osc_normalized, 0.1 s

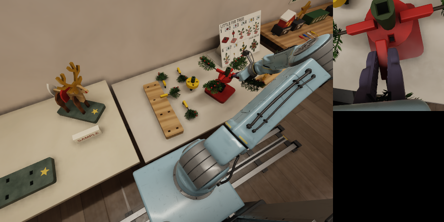R 402 -506 198, 61 16 -77, 26 -97 0, 13. Base. Camera 3 152 809, 49 -25 -83, -46 -89 0

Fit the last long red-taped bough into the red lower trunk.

[0.003, -0.008, -0.003, 0.004, -0.004, 0.011, 0.99, 0.000, 0.000, 0.000]
